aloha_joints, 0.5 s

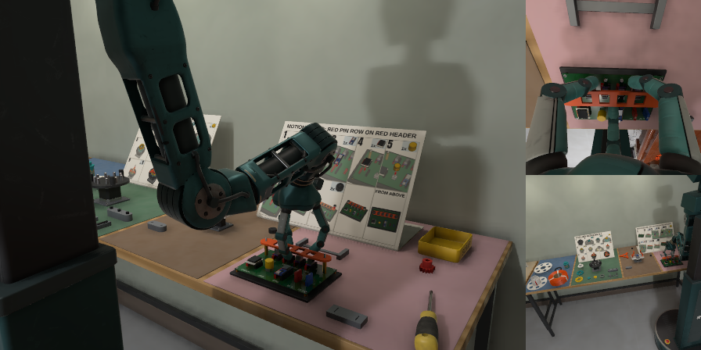R joints 18 7 100 38 -94 113, 437 -46 48, 0 -1 -100, -55 -83 1, 51, tips 0 -34 152, 29 17 153, -29 17 153. Torso joints 737. Base. Camera -305 -435 414, 82 52 -24, 53 -85 -2
[0.315, 0.119, 1.754, 0.663, -1.636, 1.970, 0.35, 0.000, -0.034, 0.152, 0.029, 0.017, 0.153, -0.029, 0.017, 0.153, 0.737, 0.000, 0.000, 0.000]

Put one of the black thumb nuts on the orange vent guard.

[0.303, 0.119, 1.905, 0.688, -1.695, 2.032, 0.34, 0.000, -0.034, 0.152, 0.029, 0.017, 0.153, -0.029, 0.017, 0.153, 0.737, 0.000, 0.000, 0.000]
